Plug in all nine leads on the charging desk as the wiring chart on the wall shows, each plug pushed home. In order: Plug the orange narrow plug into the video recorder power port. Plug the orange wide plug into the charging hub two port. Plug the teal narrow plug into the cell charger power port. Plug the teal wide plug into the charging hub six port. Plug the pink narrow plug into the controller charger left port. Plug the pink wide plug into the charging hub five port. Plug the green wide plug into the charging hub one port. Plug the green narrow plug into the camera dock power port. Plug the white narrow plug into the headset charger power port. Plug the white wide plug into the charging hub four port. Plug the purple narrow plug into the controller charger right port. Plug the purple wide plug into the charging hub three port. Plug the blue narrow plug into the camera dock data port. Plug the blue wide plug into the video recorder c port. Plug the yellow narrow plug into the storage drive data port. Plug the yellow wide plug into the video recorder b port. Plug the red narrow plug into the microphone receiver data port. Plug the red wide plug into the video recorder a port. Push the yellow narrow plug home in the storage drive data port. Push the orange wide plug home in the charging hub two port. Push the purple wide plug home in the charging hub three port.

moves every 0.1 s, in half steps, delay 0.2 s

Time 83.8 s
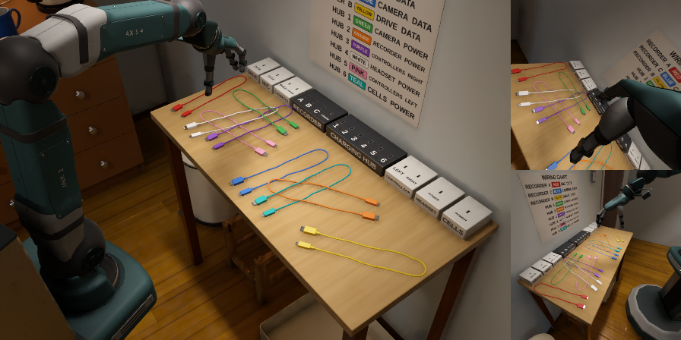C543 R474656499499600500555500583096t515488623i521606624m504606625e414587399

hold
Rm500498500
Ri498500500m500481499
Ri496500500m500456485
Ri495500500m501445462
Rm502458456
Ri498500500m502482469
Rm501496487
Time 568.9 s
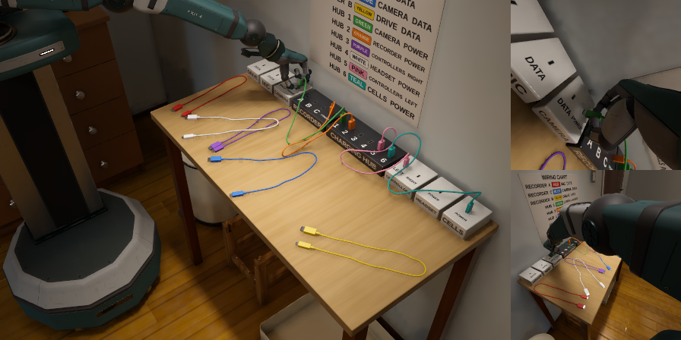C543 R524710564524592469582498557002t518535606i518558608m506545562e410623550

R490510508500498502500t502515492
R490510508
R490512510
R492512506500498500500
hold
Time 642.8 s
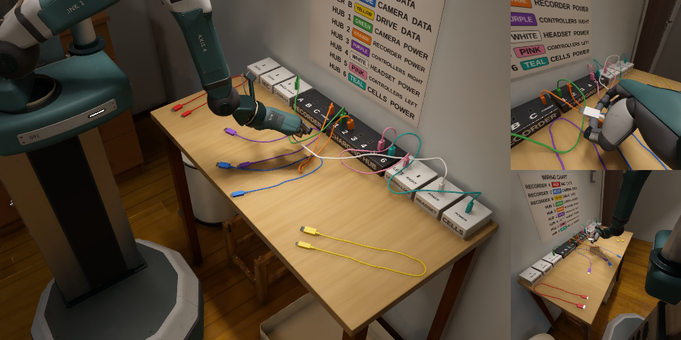C543 R515701506533577555585500448005t518533606i518561608m506545562e446578486

hold
hold
hold
hold
hold
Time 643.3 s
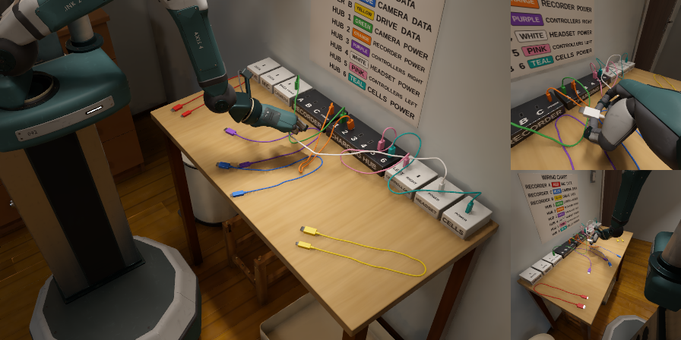C543 R514701507533577555586500448005t518533606i518561608m506545562e446578487

hold
R532504472493502505500
R565508444486502507500
R574504437478496508500t500505498i501495498
R568498446474488509500t500506497i501494497
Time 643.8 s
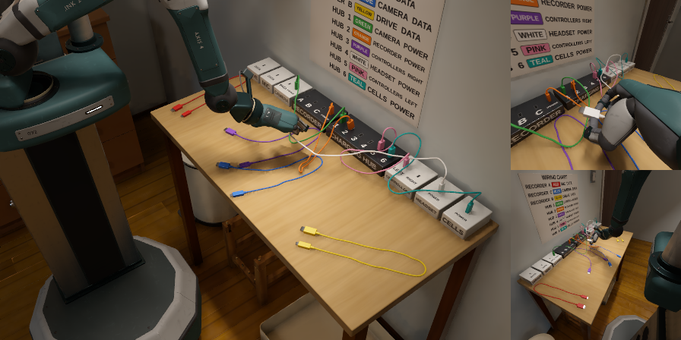C543 R519702503532579552585500448005t518533606i518561608m506545562e447580483

R555494460472482507500t500507497i501493497
R545492470471478504500t500508497
R537490481471476504500t501509496i502492496
R531488486473476505500t500506498i501495498
R529488490473476503500t500504498i500496498
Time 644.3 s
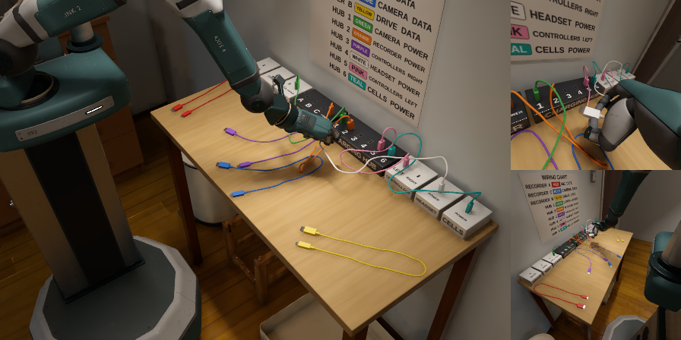C543 R534702492521592535592494461004t518533606i518560608m506545562e449582479

R528488491473474503500i500496498
R526488493474474505500
R524488495475474503500
R523488497475474503500
R525488499475472503500
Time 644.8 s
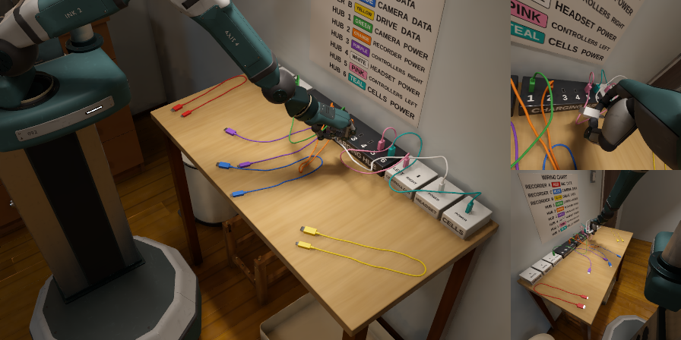C543 R541699489511598515599491486005t518533606i518560608m506545562e449583478

R525488499475472501500
R524488501475472501500
R526490503477472501500
R528490504477472501500
R527490506478472500500
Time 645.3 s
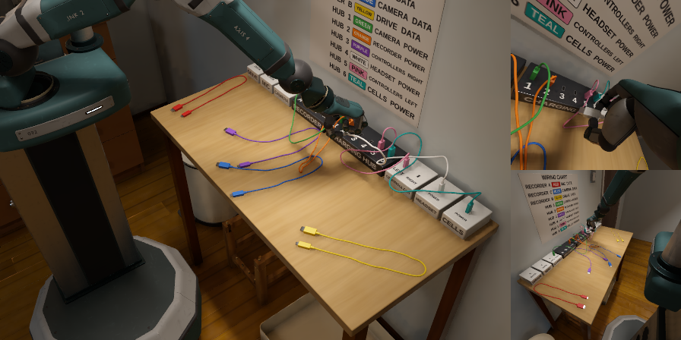C543 R547696488508600494599493514005t518533606i518560608m506545562e450587479

R529492510478470500500
R530494514478470498500t501506498i501495498
R533496519478470496500t501505498i501496498
R540500526479470492500t501506498i501495498
R542510533482472490500t500505498i501496498
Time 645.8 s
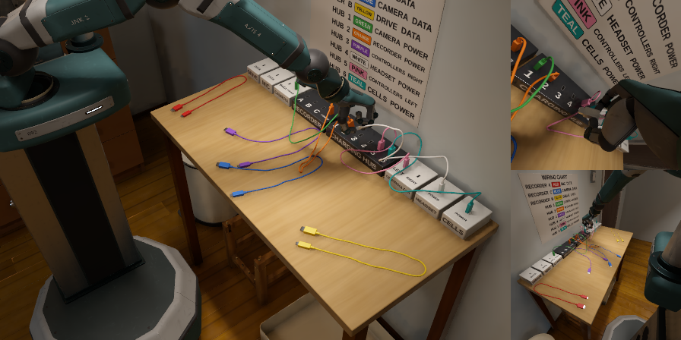C543 R555694490512596476591499541005t518533607i518560608m506545562e452593481

R540532535486476491500t500506497i501495497
R534554531489482494500t500507497i501494497
R524556521t500508496i501493497
R514544511i501492497
R505524505500500498500i501493497
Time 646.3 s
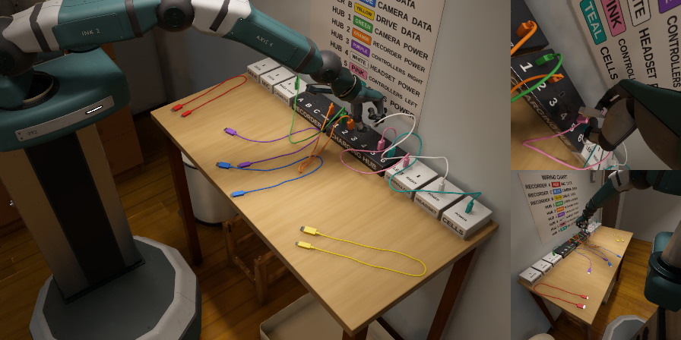C543 R566702497524591466580501560004t518533606i518560607m506545562e455612485

Rt501507497i501494498
Rt500504498i500496499
hold
R500502498500500498500i501496498
R506510491507510493500m500500501
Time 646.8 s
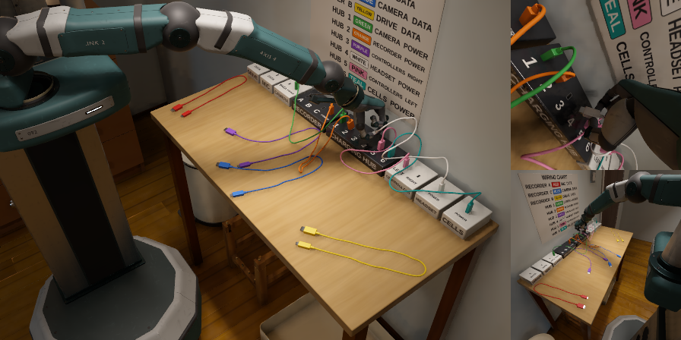C543 R567706498525591466580500560005t518533607i518561608m506545562e455616485

R511518486516518491500t500504498i501497498
R510518490514514493500
R505512495m500500501
R498508500500500498500t500503499m500500502
R496506501
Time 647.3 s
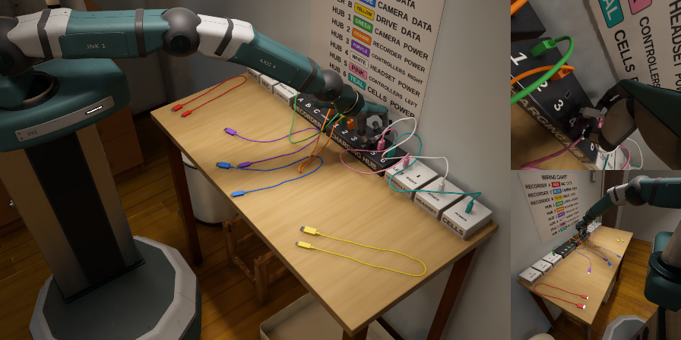C543 R569709497527592471585491552005t518533606i518561608m506545563e455620484

R497506504
R497504504t501504499i500496499
R495502503502500502500t501505498i500495498m500500499
R495498503501502504500t502505498m500500498
R495500505503502505500t502506498i501494497
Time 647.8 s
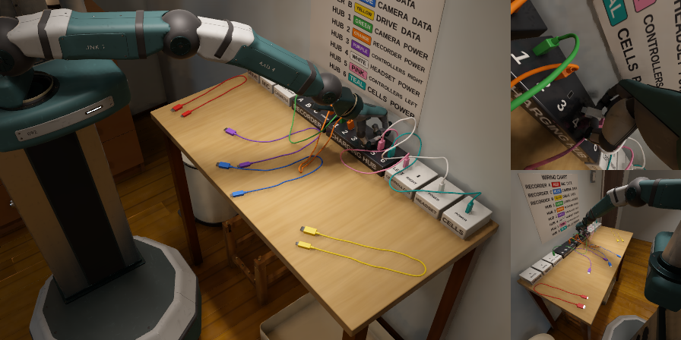C543 R569710497527592472585491552005t517533606i518561608m506545565e455620484

R494500507503502505500
R492500509503502505500t501507497
R492500509504502503500
R492502509
R492502511
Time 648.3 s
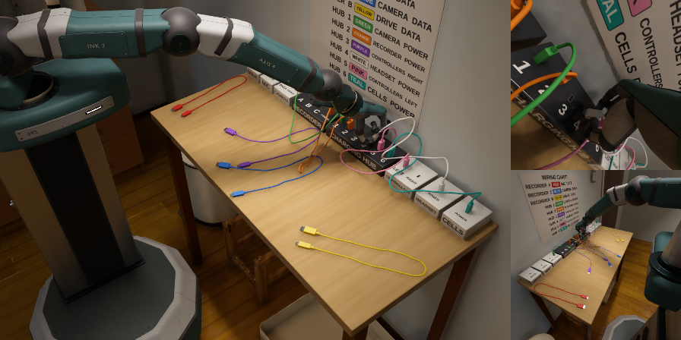C543 R567710499523594473586493550004t517534606i518561607m506545563e455618485

R492504511500498502500
R494504511
R494504507
hold
hold
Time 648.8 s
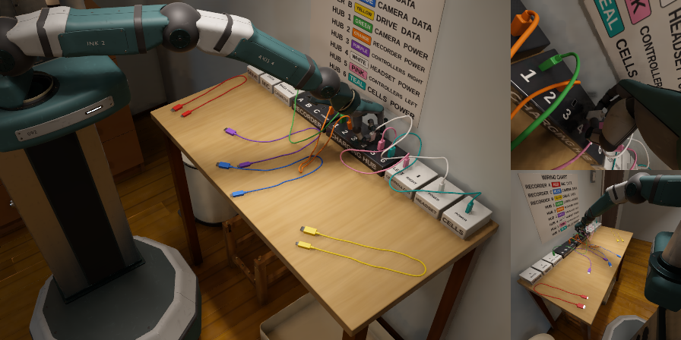C543 R566709501523594474586493550005t516534606i518561608m506545562e455617486

hold
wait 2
R497504504t502508496i501492496
R495506505t503510495i502490495
R495508505i502489495
R495512503t503511495
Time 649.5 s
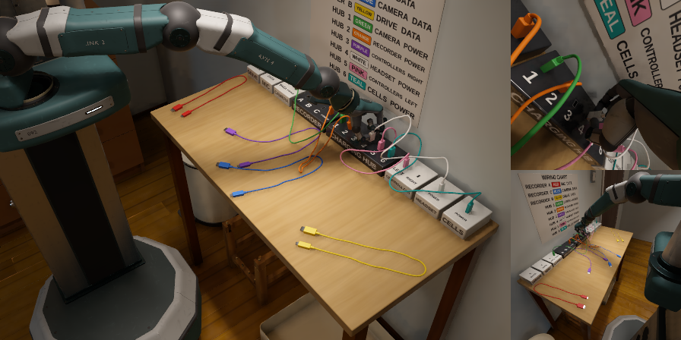C543 R566710501523594474586493551005t516533606i518561608m506545562e455616486

R496516501
R496518501i502489494
R496520499
R496524499
R496524499
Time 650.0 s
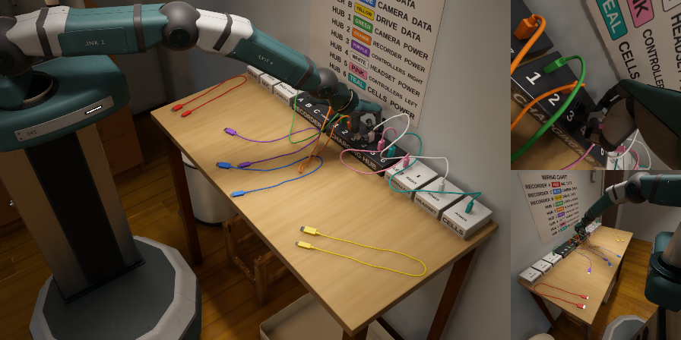C543 R565710501523594474586493551005t516533606i518561608m506545562e455617486

R494524499
R494528499
R492530498
R492532498
hold
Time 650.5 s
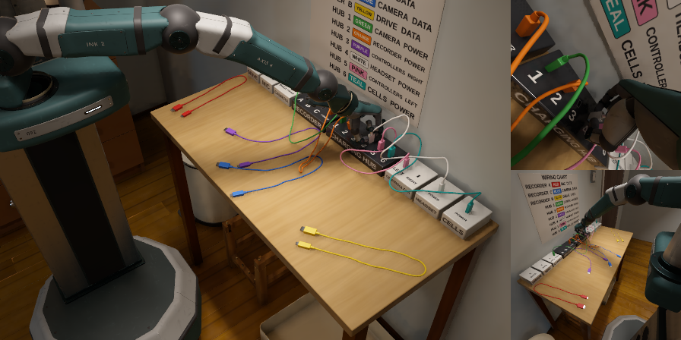C543 R565711501524594474586492551005t516533606i518561608m506546561e455618486

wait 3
R496516499
R500502500
R500500500
hold
hold
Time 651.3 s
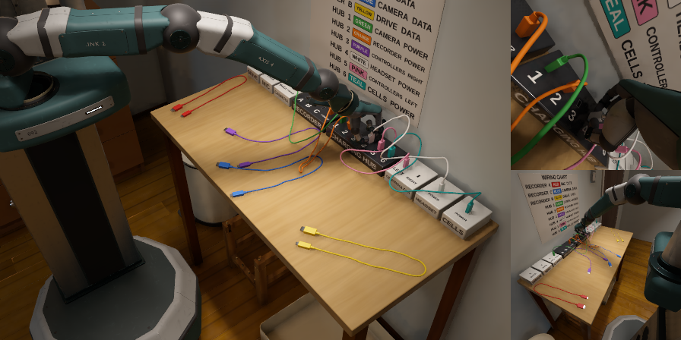C543 R565711501522594474586493551005t516533606i518561608m506545562e455618486

R497500504t502509496i502491495
R497498505500498500500t502502499i501498498m500499505
R494494511t501495499i499506499m500499509
R491488514500498500500t501491501i499509499m500499507
R491474513500498500500t500490502i499509500m500500508
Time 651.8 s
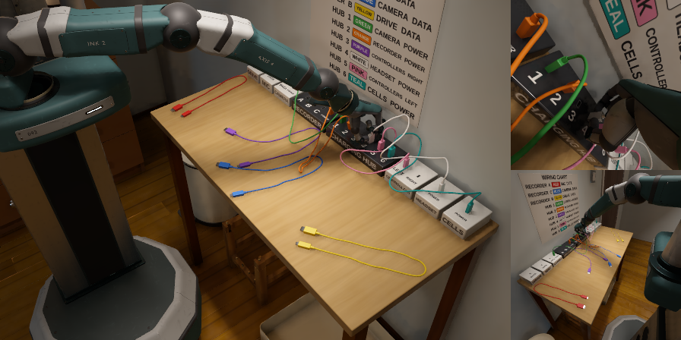C543 R565710502523594474586493551005t517533606i518562607m506544566e455616487

R494458511t500494501m500500506
R494444509i500501500m500500504
R491436504
R469438483498500500500
R440448463496500499500
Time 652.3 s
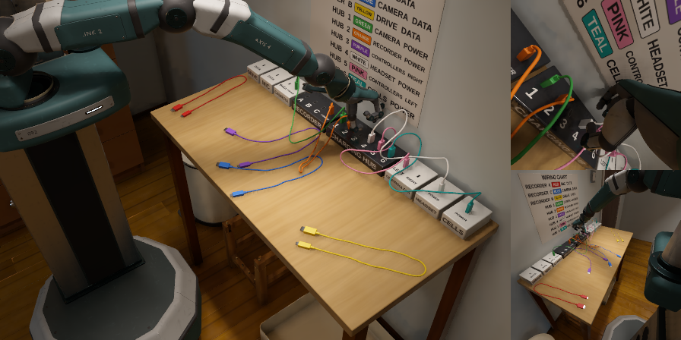C543 R563699505523594475585493552018t517524607i517570607m506544575e454604488

R423470450494500499500
R415492448
R410508461494498501500
R404512480494496501500
R401512506494490501500
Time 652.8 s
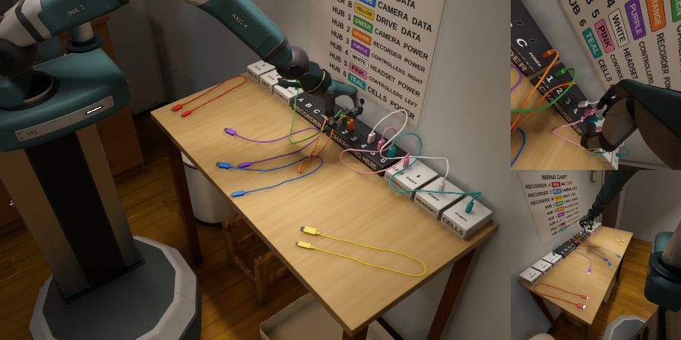C543 R543693494525592471584494553018t517524607i517570607m506544575e447580484

R403512527494488501500
R407512538494486499500
R407512544496484499500
R407510546496482499500
R407510546494482499500
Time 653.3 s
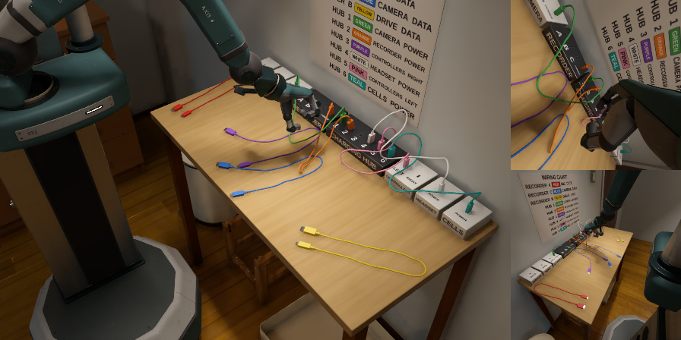C543 R517695501530590470578495563018t517524607i517570607m506544575e441570488

R407512546494480501500
R408510549496480501500
R408510549496480499500
R406510548496478497500
R406510548496478497500
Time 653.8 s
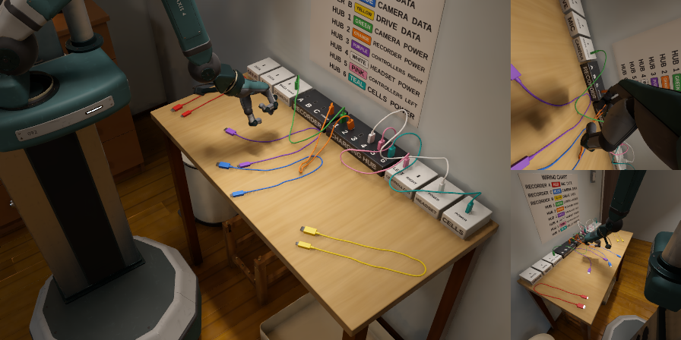C543 R493698513537589471565498576018t517524607i517570607m506544575e435565496

R408510549496476499500
R408512549496474499500
R413510546496476499500
R443506529498484500500
hold
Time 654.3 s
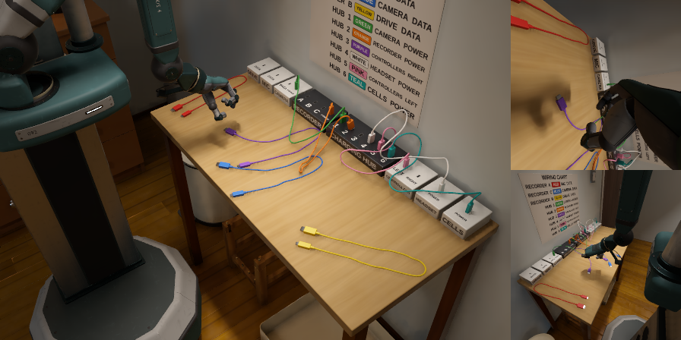C543 R469700525544587477546500589018t517524607i517570607m506544575e430565507

hold
R500500502500500500500
hold
hold
B505500500
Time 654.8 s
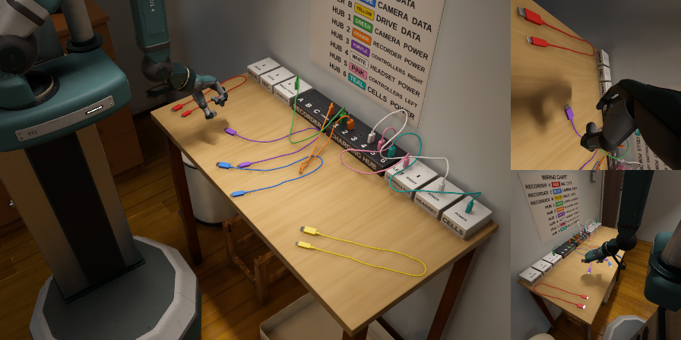C543 R466700526545586478544500590018t517524607i517570607m506544575e429565508

B514500500
B525500500
B535500500
B544500501
B552500501
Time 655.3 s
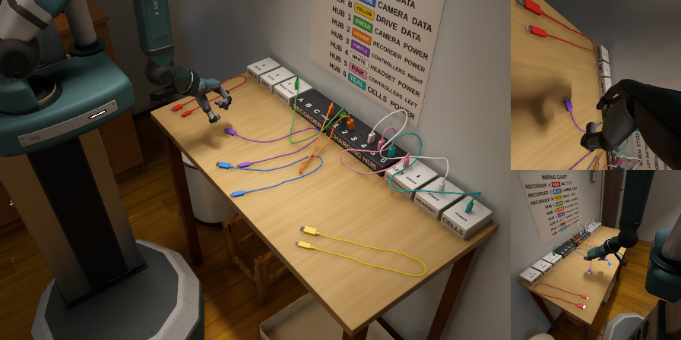C543 R472700518545586478544500590018t517524607i517570607m506544575e435565500

B558500501
B563500501
B567500501
B569500501
B569500501
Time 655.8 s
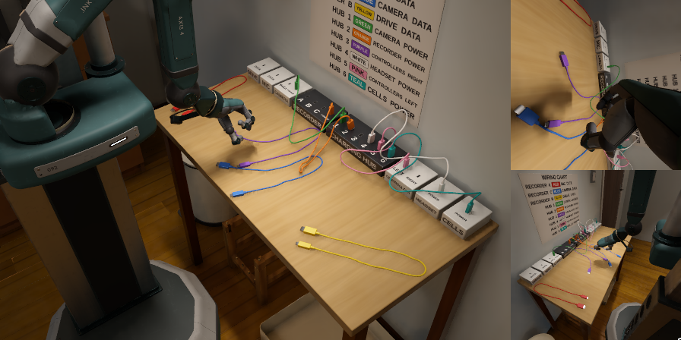C543 R489700492545586478544500590018t517524607i517570607m506544575e452565474

R500500500 B568500501
B565500501
B560500501
B553500501
B546500501
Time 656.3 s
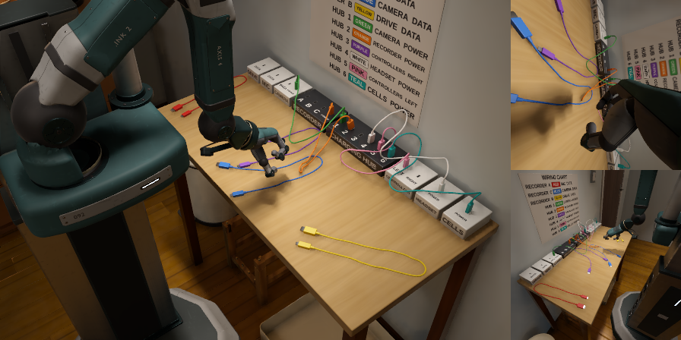C543 R508700463545587478543500590018t517524607i517570607m506544575e471565445

B537500501
B528500500
B518500500
B507500501
B501500508
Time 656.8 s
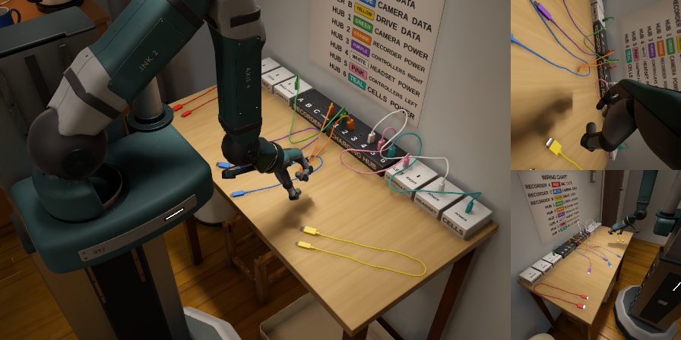C543 R518700448545587478543500590018t517524607i517570607m506544575e481565430

B499500521
B500500537
R500500500 B500500550
B500500560
B500500568
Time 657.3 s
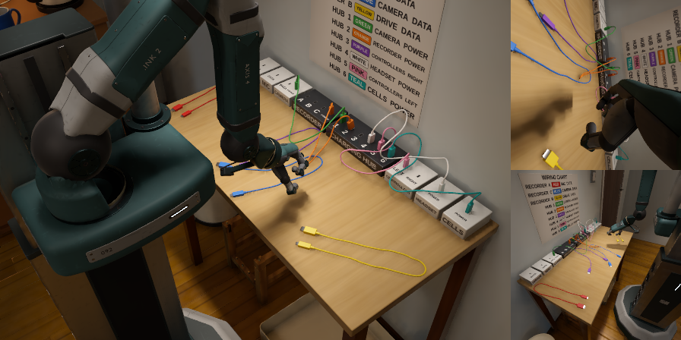C543 R514700458547587483534500594018t517524607i517570607m506544575e479565436

B500500573
B500500573
R497500501 B500500570
B500500564
R500500500500500500500 B500500554
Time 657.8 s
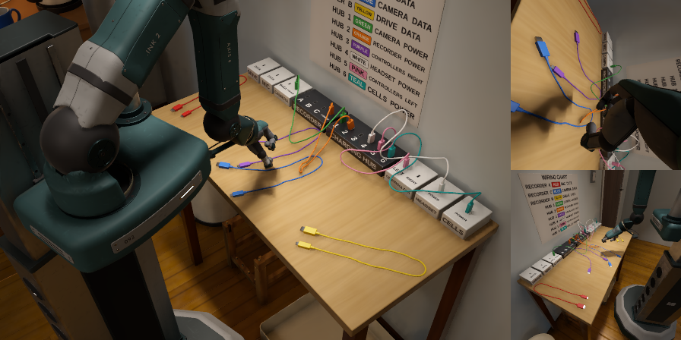C543 R497700482550587496509500600018t517524607i517570607m506544575e469565452

B500500542
B500500528
B500500512
R501500498
hold
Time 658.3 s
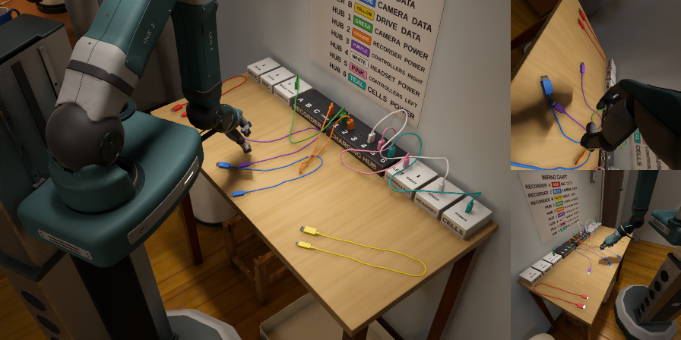C543 R486700493550586503495500600018t517524607i517570607m506544575e462565459

hold
hold
R497528497
R495556496
R494558498
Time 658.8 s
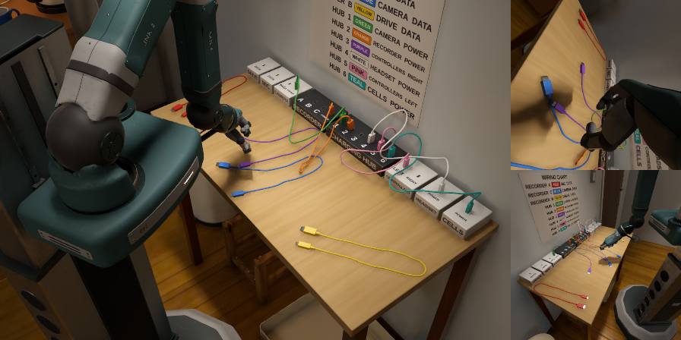C543 R486703492550587502495500600018t517524607i517570607m506544575e463567460

R494542498
R494522498
hold
hold
hold
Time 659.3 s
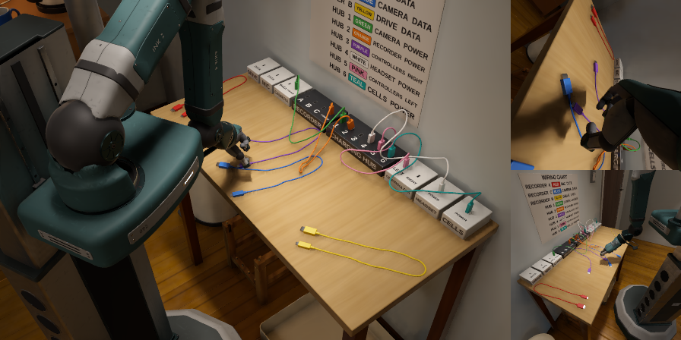C543 R485712492550587503495500600018t517524607i517570607m506544575e466576465

hold
hold
R499498502
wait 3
R504516508501494493500t500505499i500495500
R506530518500488487500
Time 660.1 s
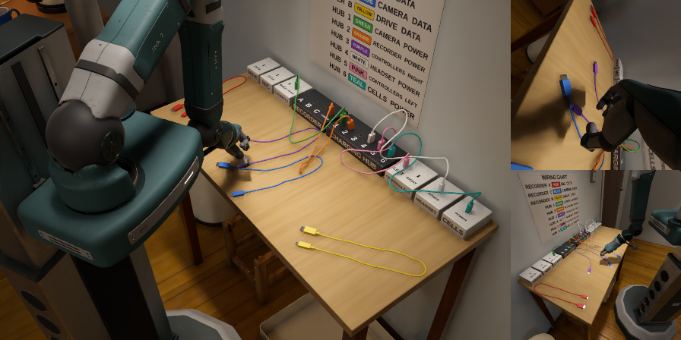C543 R485712492550587503495500600018t517524607i517570607m506544575e466576465

R507532516499490489500t500505500
R504524511501494493500i500497500
R500518503
R499514502t500498500i500499500
R500508500t500501498i501496498m500500498
